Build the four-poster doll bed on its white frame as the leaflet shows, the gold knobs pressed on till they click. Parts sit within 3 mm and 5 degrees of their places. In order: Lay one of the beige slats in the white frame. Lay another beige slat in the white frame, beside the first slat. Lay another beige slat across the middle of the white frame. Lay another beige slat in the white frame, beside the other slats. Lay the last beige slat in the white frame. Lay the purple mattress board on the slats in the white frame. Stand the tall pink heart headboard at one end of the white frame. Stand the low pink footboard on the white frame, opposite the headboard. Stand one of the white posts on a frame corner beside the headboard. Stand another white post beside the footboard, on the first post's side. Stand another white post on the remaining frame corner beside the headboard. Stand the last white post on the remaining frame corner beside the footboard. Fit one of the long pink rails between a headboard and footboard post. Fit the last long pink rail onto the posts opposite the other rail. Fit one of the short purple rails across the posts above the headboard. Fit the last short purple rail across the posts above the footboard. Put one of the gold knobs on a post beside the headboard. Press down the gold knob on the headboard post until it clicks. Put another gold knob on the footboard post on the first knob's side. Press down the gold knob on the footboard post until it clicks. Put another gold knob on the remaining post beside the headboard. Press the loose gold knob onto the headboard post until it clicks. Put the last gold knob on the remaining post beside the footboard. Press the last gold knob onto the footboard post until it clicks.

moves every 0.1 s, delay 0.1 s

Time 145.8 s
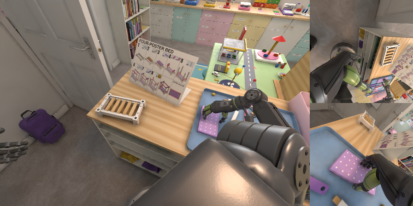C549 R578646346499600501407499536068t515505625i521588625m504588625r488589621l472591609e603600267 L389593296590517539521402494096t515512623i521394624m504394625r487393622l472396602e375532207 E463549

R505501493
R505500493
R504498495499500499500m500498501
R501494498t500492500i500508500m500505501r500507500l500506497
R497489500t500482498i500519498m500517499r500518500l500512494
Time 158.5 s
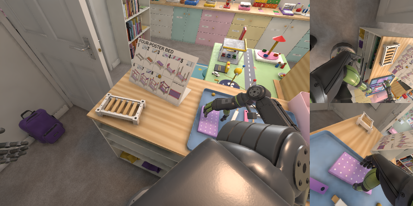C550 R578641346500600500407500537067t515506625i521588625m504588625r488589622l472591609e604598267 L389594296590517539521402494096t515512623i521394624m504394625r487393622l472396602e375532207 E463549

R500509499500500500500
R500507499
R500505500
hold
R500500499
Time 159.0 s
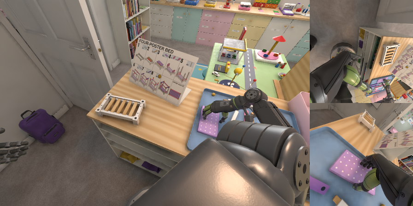C550 R578646346500600500407500537067t515506625i521588625m504588625r488589622l472591609e603599267 L389594296590517539521402494096t515512623i521394624m504394625r487393622l472396602e375532207 E463549

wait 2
R500501499
R501501499
R503501498
R506501497
R508501496
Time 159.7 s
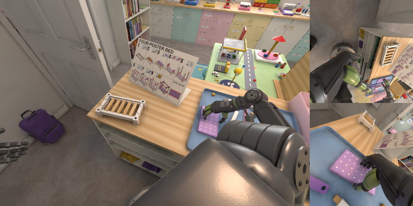C549 R579646346500600501407500536068t515506625i521588625m504590625r488589622l472591609e603599267 L389594296590517539521402494096t515512623i521394624m504394625r487393622l472396602e375532207 E463549

R508500496
R505498497
R502494499t500492500i500507500m499505501r500507500l500506498
R497489500t500481498i500513500m500519500r500515500l500512494
R492487501t500479496i500520497m500521498r500518498l500513493
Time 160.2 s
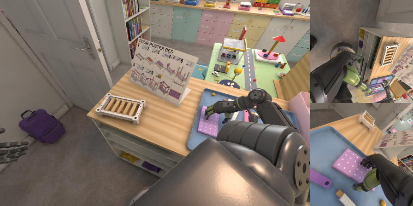C550 R581644345500600500407500537075t515502625i521592626m504592626r488593622l472594608e603599266 L389594296590517539521402494096t515512623i521394624m504394625r487393622l472396602e375532207 E463549

R489492501i500515496r500514497
R489497501r500508498l500507496
R493499500r500504499
hold
hold
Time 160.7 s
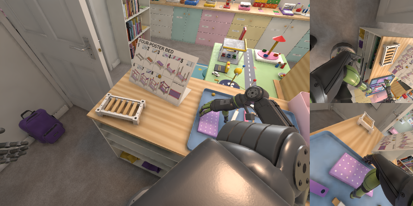C550 R577642346500600500407500536096t515484621i521610622m504611624r488610620l472608600e604598267 L389594296590517539521402494096t515512623i521394624m504394625r487393622l472396602e375532207 E463549

R503497500t500505502i500495503m500493502r500494502l500494504
R506495501t500512504i500489504m500487502r500488502l500490506
R504496501t500512503i500487503m500487501l500490506
Ri500488501m500488500r500487501l500492504
R500498500t500504500i500492499m500489500r500489500l500492504
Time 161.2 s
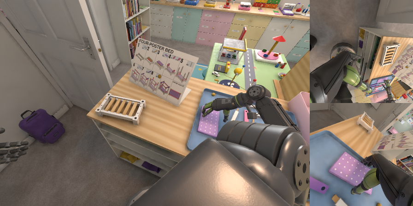C550 R578641346500600500407500537088t515495624i521597626m504598625r488599621l472598606e604598267 L389594296590517539521402494096t515512623i521394624m504394625r487393622l472396602e375532207 E463549

Rt500501500i500493499m500495500r500495500l500497501
Rt500503500m500495500r500496500l500496501
Rt500505500r500498500
hold
Rt500505500i500499500
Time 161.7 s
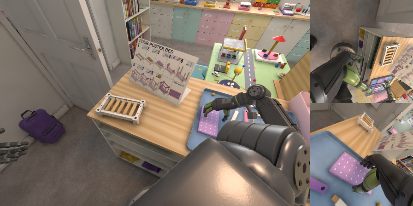C550 R578640346500600500407500537074t515500624i521589625m504589625r488590622l473588610e604598267 L389594296590517539521402494096t515512623i521394624m504394625r487393622l472396602e375532207 E463549

Rt500502500i500498500
Rt500508500i500495500m500498500
Rt500503500i500499500m500499500
Rt500501500i500501500m500501500
Ri500503500m500501500
hold
R500500499
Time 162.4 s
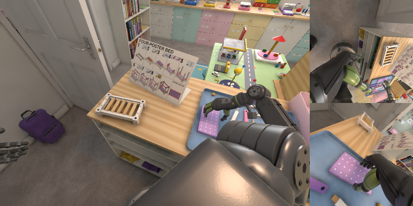C550 R578640346500600500407500537068t515506624i521588625m504588625r488589622l473588610e604598267 L389594296590517539521402494096t515512623i521394624m504394625r487393622l472396602e375532207 E463549

R500503499
R500506499
R500508499
R500509499
R500508499
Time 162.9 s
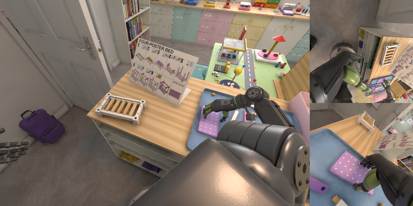C550 R578644346500600500407500536068t515505624i521588625m504588625r488589622l473588610e603599267 L389594296590517539521402494096t515512623i521394624m504394625r487393622l472396602e375532207 E463549

R500506500
hold
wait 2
R501501499
hold
R503501498m499501501
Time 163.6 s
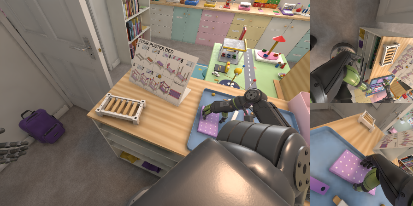C549 R578646346500600500407500536068t515505624i521588625m504588625r488589622l473588610e603599267 L389594296590517539521402494096t515512623i521394624m504394625r487393622l472396602e375532207 E463549

R506501497
R508501496
R508501496
R506498497m500497500
R503495498t500493500i500507500m500503500r500506500l500507498
